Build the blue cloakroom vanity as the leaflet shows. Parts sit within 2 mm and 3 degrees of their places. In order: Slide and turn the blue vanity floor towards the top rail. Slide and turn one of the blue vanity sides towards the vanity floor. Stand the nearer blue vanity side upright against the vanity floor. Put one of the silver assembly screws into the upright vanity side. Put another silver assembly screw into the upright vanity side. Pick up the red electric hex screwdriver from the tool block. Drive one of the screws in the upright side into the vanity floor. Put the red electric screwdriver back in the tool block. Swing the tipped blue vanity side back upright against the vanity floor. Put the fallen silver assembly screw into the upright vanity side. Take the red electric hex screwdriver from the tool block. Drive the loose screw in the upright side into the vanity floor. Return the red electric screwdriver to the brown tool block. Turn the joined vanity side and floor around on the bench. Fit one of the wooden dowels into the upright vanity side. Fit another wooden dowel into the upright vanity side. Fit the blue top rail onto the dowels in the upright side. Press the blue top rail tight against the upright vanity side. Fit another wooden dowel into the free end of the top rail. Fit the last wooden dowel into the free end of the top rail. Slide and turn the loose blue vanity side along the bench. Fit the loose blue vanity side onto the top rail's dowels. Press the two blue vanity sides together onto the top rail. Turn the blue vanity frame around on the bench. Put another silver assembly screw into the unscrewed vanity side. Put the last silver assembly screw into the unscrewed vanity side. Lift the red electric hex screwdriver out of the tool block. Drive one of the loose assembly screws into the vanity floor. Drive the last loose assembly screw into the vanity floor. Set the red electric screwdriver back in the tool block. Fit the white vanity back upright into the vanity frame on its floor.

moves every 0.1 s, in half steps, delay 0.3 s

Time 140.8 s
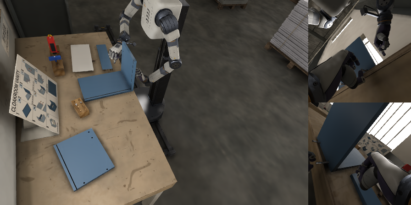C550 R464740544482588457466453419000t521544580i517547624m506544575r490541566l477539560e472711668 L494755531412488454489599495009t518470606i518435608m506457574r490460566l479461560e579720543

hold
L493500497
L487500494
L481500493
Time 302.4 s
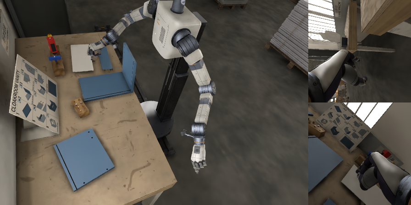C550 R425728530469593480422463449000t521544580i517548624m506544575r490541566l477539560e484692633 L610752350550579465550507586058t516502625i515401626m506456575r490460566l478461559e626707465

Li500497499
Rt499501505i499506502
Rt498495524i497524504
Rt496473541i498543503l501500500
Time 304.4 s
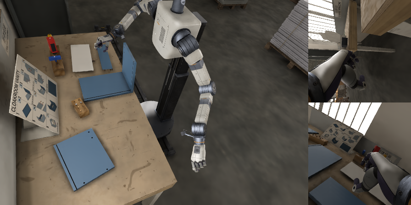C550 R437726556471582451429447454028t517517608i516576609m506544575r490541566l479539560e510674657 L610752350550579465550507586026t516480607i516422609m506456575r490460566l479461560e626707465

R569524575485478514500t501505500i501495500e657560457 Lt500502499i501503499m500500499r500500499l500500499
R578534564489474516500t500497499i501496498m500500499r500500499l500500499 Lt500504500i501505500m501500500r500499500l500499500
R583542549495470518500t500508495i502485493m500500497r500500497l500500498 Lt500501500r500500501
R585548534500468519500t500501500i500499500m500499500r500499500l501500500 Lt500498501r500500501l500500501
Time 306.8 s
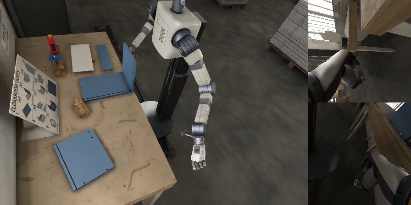C550 R499795572499600497511497401010t517529606i518564607m506544574r490540566l478539560e534697646 L610752350550579465550507586008t518470606i518436608m506457574r490460566l478461560e626707465

R500500500
hold
B500501500
B500511500
B500526501
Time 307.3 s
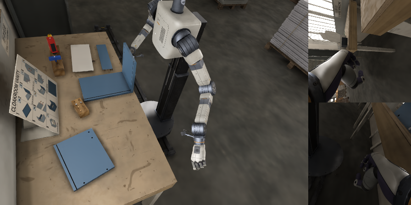C550 R499797572500600500511500401010t517529606i518564607m506544574r490540566l478539560e533698645 L610752351550579465550507586008t518470606i518436608m506457574r490460566l478461560e626707465

B500540501
B500544501
B500538501
B500522500
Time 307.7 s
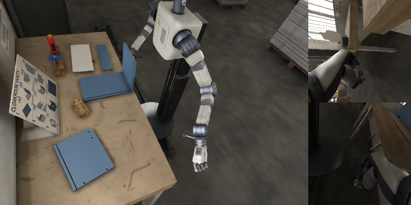C550 R502797564500600500511500401010t517529606i518564607m506544574r490540566l478539560e536698637 L614751343550579464550508587008t518470606i518436608m506457574r490460566l478461560e630707457

hold
R496504509
hold
hold
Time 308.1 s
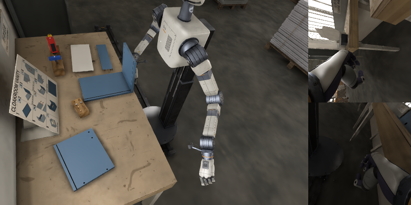C550 R507797553500600501511501401010t517529606i518564607m506544574r490540566l478539560e541698626 L619753331550579465549507587008t518470606i518436608m506457574r490460566l478461560e634707446

hold
hold
hold
hold
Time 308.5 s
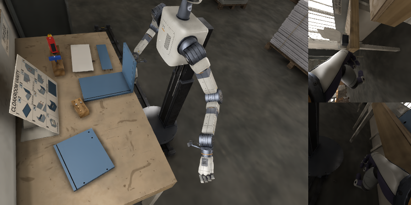C550 R507797554500600500511500401010t517529606i518564607m506544574r490540566l478539560e541698627 L618752333550579465549507587008t518470606i518436608m506457574r490460566l478461560e634707447

hold
hold
hold
R500502500 L500502500
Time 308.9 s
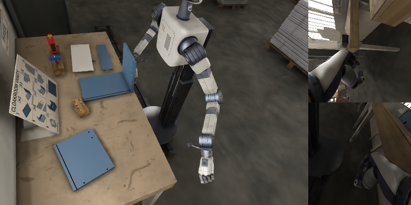C550 R507797554500600500511500401010t517529606i518564607m506544574r490540566l478539560e541698627 L618751333550579465549507587008t518470606i518436608m506457574r490460566l478461560e634707447

R500506500e500506500 L500506500e500506500
R500514500e500514500 L500514500e500514500
R500520500e500522500 L500520500e500522500
R500528500e500528500 L500526500e500528500
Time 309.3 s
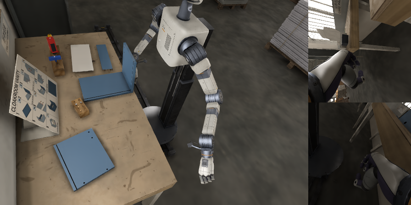C550 R507798554500600500511500401010t517529606i518564607m506544574r490540566l478539560e541698627 L618752333550579465549507587008t518470606i518436608m506457574r490460566l478461560e634707447

R500534500e500534500 L500534500e500534500
R500540500e500540500 L500542500e500540500
R500546500e499546498 L500548500e500544500
R500552500e500550496 L500552500e498548501
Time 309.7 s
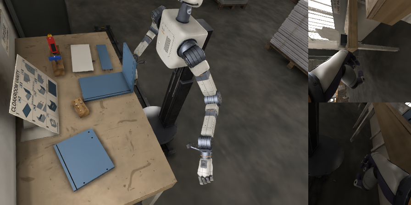C550 R507803554500600500511500401010t517529606i518564607m506544574r490540566l478539560e541704627 L618758333550579465549507587008t518470606i518436608m506457574r490460566l478461560e634713447

R500554500e500550496 L500552500e497548502
R500550500e501548497 L498550501e498548501
R500546500e500546500 L500546500e500546500
R500546500e500546500 L500546500e500546500
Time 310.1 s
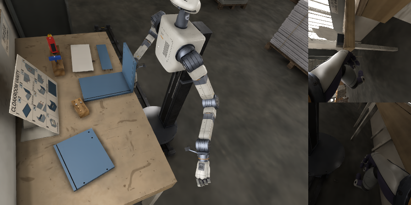C550 R507813554500600500511500401010t517529606i518564607m506544574r490540566l478539560e541714626 L618768333550579465549507587008t518470606i518436608m506457574r490460566l478461560e633722447

R500544500e500544500 L500544500e500544500
R498544501e500544500 L500544500e500544500
R498546501e500546500 L500546500e500546500
R500544500e499544503 L500544500e500546500
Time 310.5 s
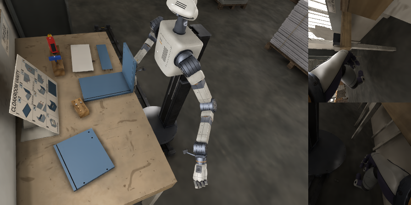C550 R507823554500600500511500401010t517529606i518564607m506544574r490540566l478539560e541723626 L618777333550579465549507587008t518470606i518436608m506457574r490460566l478461560e633731447

R500544500e500544500 L500544500e500546500
R500542500e500544500 L500542500e500544500
R500542500e500542500 L500542500e502542499
R500546500e500544500 L500544500e500544500
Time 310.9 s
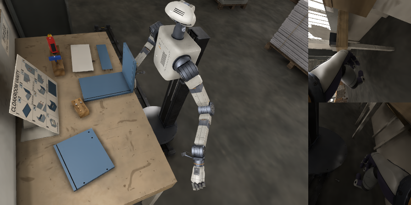C550 R507832554500600500511500401010t517529606i518564607m506544574r490540566l478539560e541732626 L618786333550579465549507587008t518470606i518436608m506457574r490460566l478461560e633741447

R500546500e500544500 L500544500e500544500
R500544500e500544500 L500544500e500544500
R500540500e501542502 L500542500e502544499
R500546500e500546500 L500546500e500546500
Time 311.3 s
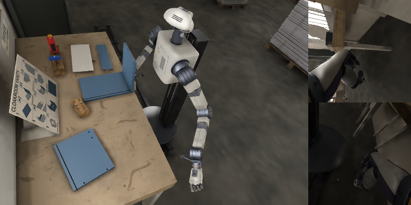C550 R507841554500600500511500401010t517529606i518564607m506544574r490540566l478539560e541741626 L618795333550579465549507587008t518470606i518436608m506457574r490460566l478461560e633750447

R500546500e500546500 L500546500e500546500
R500544500e500544500 L500544500e500544500
R500542500e501542502 L500542500e500544500
R500546500e500544500 L500546500e500544500
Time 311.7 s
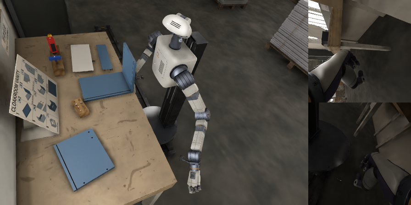C550 R507850554500600500511500401010t517529606i518564607m506544574r490540566l478539560e541750626 L618804333550579465549507587008t518470606i518436608m506457574r490460566l478461560e633759447

R500546500e500546500 L500546500e500544500
R500542500e500544500 L500544500e500544500
R500544500e500544500 L500544500e500544500
R500544500e500544500 L500544500e500544500
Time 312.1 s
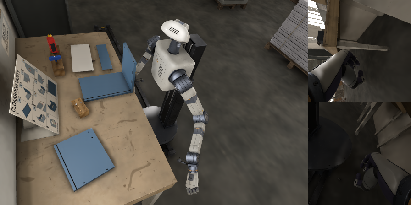C550 R507859554500600500511500401010t517529606i518564607m506544574r490540566l478539560e541759626 L618813333550579465549507587008t518470606i518436608m506457574r490460566l478461560e633767447

R500546500e500544500 L500544500e500544500
R500542500e501542502 L500542500e500544500
R500542500e501542502 L500542500e500542500
R500542500e500542500 L500542500e500544500
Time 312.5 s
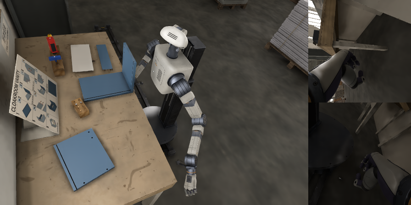C550 R507868554500600500511500401010t517529606i518564607m506544574r490540566l478539560e541768626 L618822333550579465549507587008t518470606i518436608m506457574r490460566l478461560e633776447

R500542500e500542500 L500542500e500544500
R500544500e500544500 L500544500e500544500
R500544500e500544500 L500546500e500544500
R500544500e500544500 L500544500e500544500
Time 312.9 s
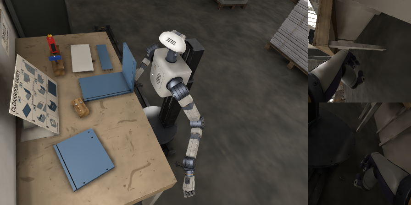C550 R507876554500600500511500401010t517529606i518564607m506544574r490540566l478539560e541776626 L618831333550579465549507587008t518470606i518436608m506457574r490460566l478461560e633785447

R500544500e500544500 L500544500e500544500
R500544500e500544500 L500544500e500544500
R500542500e500542500 L500544500e500542500
R500542500e500542500 L500542500e502542499
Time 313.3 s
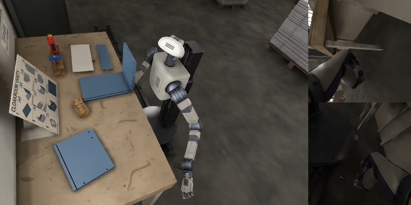C550 R507885554500600500511500401010t517529606i518564607m506544574r490540566l478539560e541785626 L618840333550579465549507587008t518470606i518436608m506457574r490460566l478461560e633794447

R500538500e499540503 L500536500e503542501
R500530500e500536507 L500530500e504540500
R500522500e500528504 L500524500e504530500
R500516500e501518502 L500516500e502518499
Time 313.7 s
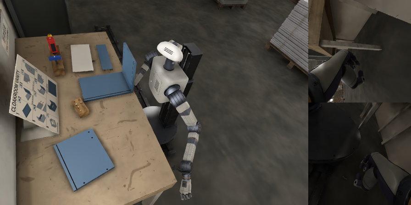C550 R507893554500600500511500401010t517529606i518564607m506544574r490540566l478539560e541794626 L618848333550579465549507587008t518470606i518436608m506457574r490460566l478461560e634803447

R500510500e500508500 L500508500e500508500
hold
hold
hold
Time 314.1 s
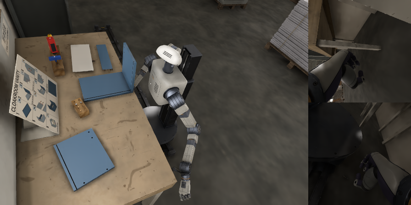C550 R507897554500600500511500401010t517529606i518564607m506544574r490540566l478539560e541798627 L618851333550579465550507587008t518470606i518436608m506457574r490460566l478461560e634807447

R500504500 L500504500
R500512500e500512500 L500512500e500512500
R500524500e500524500 L500524500e500524500
R500536500e501536502 L500536500e500536500
R500544500e502542499 L500544500e500542500
R500554500e501550494 L500556500e496548500
